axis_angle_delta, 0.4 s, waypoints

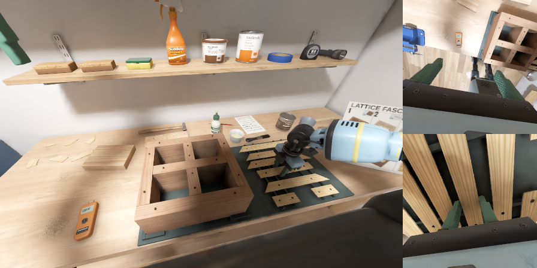R 398 -443 37, 0 1 -100, -100 1 0, 39. L 391 269 524, 0 0 -100, 0 -100 0, 110. Base. Head -12 40. Camera 108 -17 563, 75 -15 -64, -20 -98 0

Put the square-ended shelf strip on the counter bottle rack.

right position: 0.0 0.0 0.5; gripper: 0.0
left position: 0.0 0.0 0.0
base: 0.0 0.0 0.0
